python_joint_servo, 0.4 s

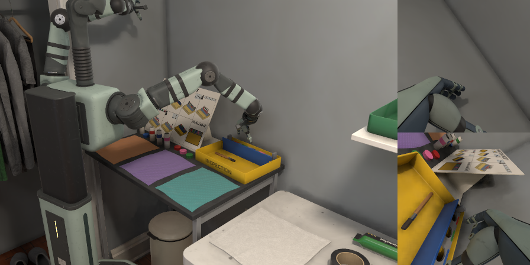R joints 130 37 -26 74 -49 -30 -74, 535 -442 112, 22 -9 -97, 54 84 4, 60, tips 12 -10 103, 12 89 104, 5 36 62, -8 34 55. L joints 169 2 51 77 76 8 9, 546 137 630, 79 18 -58, -44 -49 -75, 80, tips 12 7 104, 18 -85 106, 3 -86 105, -11 -86 102. Torso joints 733. Base. Camera -872 -1075 757, 79 49 -38, 53 -85 0
right.servo_j([2.262, 0.654, -0.459, 1.299, -0.863, -0.530, -1.295])
right.gripper.move(0.060)
right.move_thumb(0.012, -0.010, 0.103)
right.move_index(0.012, 0.089, 0.104)
right.move_middle(0.005, 0.036, 0.062)
right.move_ring(-0.008, 0.034, 0.055)
left.servo_j([2.945, 0.037, 0.898, 1.351, 1.326, 0.133, 0.157])
left.gripper.move(0.080)
left.move_thumb(0.012, 0.007, 0.104)
left.move_index(0.018, -0.085, 0.106)
left.move_middle(0.003, -0.086, 0.105)
left.move_ring(-0.011, -0.086, 0.102)
torso.move(0.733)
base.move(0.000, 0.000, 0.000)

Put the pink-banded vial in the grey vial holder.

right.servo_j([2.350, 0.615, -0.486, 1.434, -0.764, -0.442, -1.142])
right.gripper.move(0.061)
right.move_thumb(0.012, -0.011, 0.103)
right.move_index(0.012, 0.090, 0.104)
right.move_middle(0.005, 0.037, 0.062)
left.move_index(0.018, -0.085, 0.105)
left.move_ring(-0.011, -0.087, 0.102)
